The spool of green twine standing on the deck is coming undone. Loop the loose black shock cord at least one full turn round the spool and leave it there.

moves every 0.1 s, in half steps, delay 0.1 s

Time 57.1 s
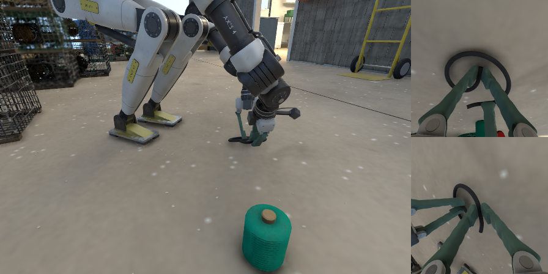C526 R547586418503587548508548413008e494461384 L545594438500595470595491469008e495478509

hold
hold
hold
hold
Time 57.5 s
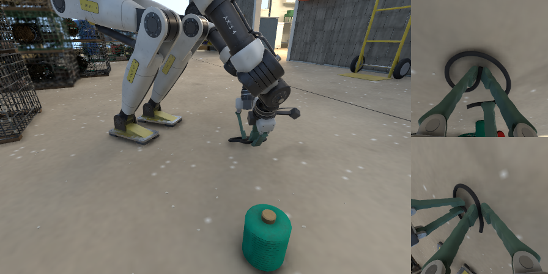C526 R547586418503587548508548413008e494461384 L545594438500595470595491469008e495478509

hold
hold
hold
hold
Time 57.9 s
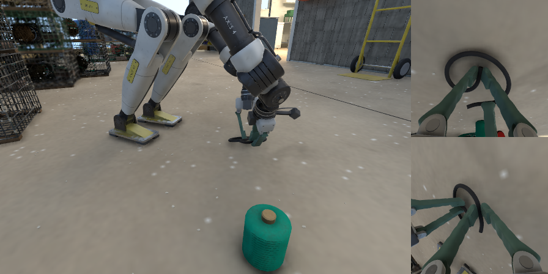C526 R547586418503587548508548413008e494461384 L545594438500595470595491469008e495478509

hold
hold
hold
hold
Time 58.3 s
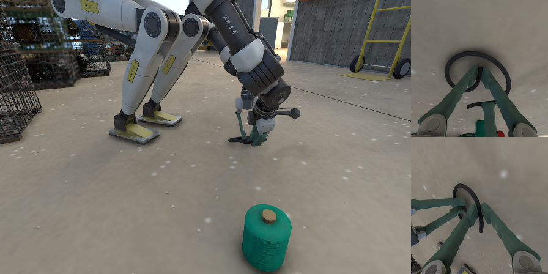C526 R547586418503587548508548413008e494461384 L545594438500595470595491469008e495478509

hold
hold
hold
hold
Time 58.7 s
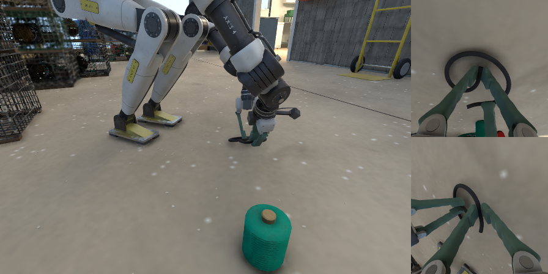C526 R547586418503587548508548413008e494461384 L545594438500595470595491469008e495478509

hold
hold
hold
hold
